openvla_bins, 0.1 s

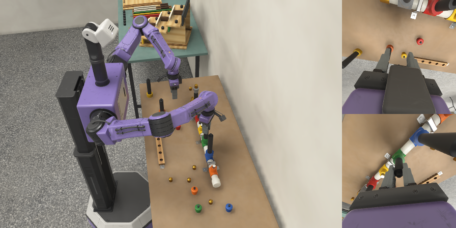R 184 80 1636, 4 72 69, -45 63 -63, 23. L 17 -116 1810, 4 72 69, 15 68 -72, 48. Base. Camera 2146, -4 -72 -69

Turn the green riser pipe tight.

128 128 128 130 158 157 0 128 128 128 128 128 128 131 128 128 128
